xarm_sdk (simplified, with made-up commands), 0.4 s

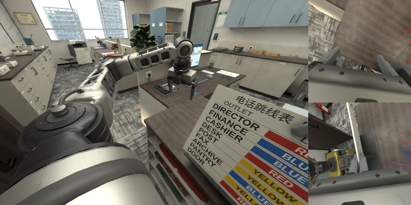R 433 12 325, -29 51 -81, 94 -1 -34, 4. L 456 364 245, 21 5 -98, 21 -98 0, 110. Base. Head 55 35. Camera 91 73 499, 47 67 -57, 82 -57 0
right.set_servo_cartesian([432.8, 11.8, 325.0, -157.4, -28.6, 78.3])
right.set_gripper_position(30)
left.set_servo_cartesian([455.8, 363.9, 244.9, -179.9, -12.4, 12.0])
left.set_gripper_position(848)
base.move(0.0, 0.0, 0.0)
head.move(55.1, 35.0)

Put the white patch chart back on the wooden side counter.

right.set_servo_cartesian([432.3, 18.5, 278.3, -156.8, -28.2, 78.1])
right.set_gripper_position(0)
left.set_servo_cartesian([455.6, 363.7, 244.9, -179.9, -12.4, 12.0])
left.set_gripper_position(850)
